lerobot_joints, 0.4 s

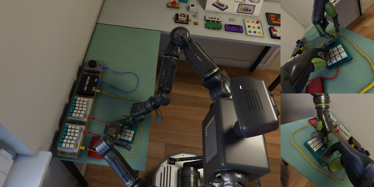R joints 115 45 -132 134 42 -57 98, 411 -147 55, 2 1 -100, 99 16 2, 19, tips 16 30 124, 23 63 125, 6 65 125, -9 41 60, -22 40 55. L joints 55 6 -46 68 75 -78 -52, 509 -63 12, -1 -10 -99, 6 99 -10, 0, tips 33 -78 94, 29 -110 121, 6 -40 64, -10 -38 59, -22 -38 55. Torso joints 396. Base. Camera 379 390 1140, 3 -55 -84, -99 -12 4
{"right_j1.pos": 114.9, "right_j2.pos": 45.2, "right_j3.pos": -132.1, "right_j4.pos": 134.1, "right_j5.pos": 41.9, "right_j6.pos": -57.4, "right_j7.pos": 97.8, "right_grip.pos": 20, "right_thumb_x.pos": 15.7, "right_thumb_y.pos": 29.8, "right_thumb_z.pos": 124.1, "right_index_x.pos": 23.5, "right_index_y.pos": 63.3, "right_index_z.pos": 124.7, "right_middle_x.pos": 5.7, "right_middle_y.pos": 64.6, "right_middle_z.pos": 125.1, "right_ring_x.pos": -9.4, "right_ring_y.pos": 40.7, "right_ring_z.pos": 59.8, "right_little_x.pos": -21.7, "right_little_y.pos": 39.9, "right_little_z.pos": 54.8, "left_j1.pos": 54.7, "left_j2.pos": 5.8, "left_j3.pos": -46.5, "left_j4.pos": 68.0, "left_j5.pos": 74.6, "left_j6.pos": -78.3, "left_j7.pos": -51.5, "left_grip.pos": 0, "left_thumb_x.pos": 33.1, "left_thumb_y.pos": -78.0, "left_thumb_z.pos": 94.4, "left_index_x.pos": 28.8, "left_index_y.pos": -109.9, "left_index_z.pos": 121.1, "left_middle_x.pos": 5.7, "left_middle_y.pos": -40.1, "left_middle_z.pos": 64.4, "left_ring_x.pos": -10.1, "left_ring_y.pos": -37.7, "left_ring_z.pos": 58.6, "left_little_x.pos": -22.2, "left_little_y.pos": -37.8, "left_little_z.pos": 54.5, "t1.pos": 395.8, "forward.pos": 0.0, "left.pos": 0.0, "turn_left.pos": 0.0}

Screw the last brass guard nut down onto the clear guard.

{"right_j1.pos": 126.0, "right_j2.pos": 48.1, "right_j3.pos": -147.8, "right_j4.pos": 125.3, "right_j5.pos": 60.4, "right_j6.pos": -18.0, "right_j7.pos": 48.2, "right_grip.pos": 21, "right_thumb_x.pos": 15.4, "right_thumb_y.pos": 29.5, "right_thumb_z.pos": 124.1, "right_index_x.pos": 23.4, "right_index_y.pos": 64.3, "right_index_z.pos": 124.7, "right_middle_x.pos": 6.7, "right_middle_y.pos": 64.6, "right_middle_z.pos": 125.0, "right_ring_x.pos": -9.8, "right_ring_y.pos": 39.5, "right_ring_z.pos": 64.6, "right_little_x.pos": -21.2, "right_little_y.pos": 39.2, "right_little_z.pos": 58.8, "left_j1.pos": 54.8, "left_j2.pos": 5.1, "left_j3.pos": -48.8, "left_j4.pos": 67.3, "left_j5.pos": 71.8, "left_j6.pos": -78.4, "left_j7.pos": -50.2, "left_grip.pos": 0, "left_thumb_x.pos": 33.0, "left_thumb_y.pos": -78.9, "left_thumb_z.pos": 94.5, "left_index_x.pos": 26.5, "left_index_y.pos": -101.0, "left_index_z.pos": 123.9, "left_middle_x.pos": 5.7, "left_middle_y.pos": -40.1, "left_middle_z.pos": 64.4, "left_ring_x.pos": -10.2, "left_ring_y.pos": -37.6, "left_ring_z.pos": 58.9, "left_little_x.pos": -22.0, "left_little_y.pos": -37.9, "left_little_z.pos": 54.4, "t1.pos": 395.9, "forward.pos": 0.0, "left.pos": 0.2, "turn_left.pos": 0.0}
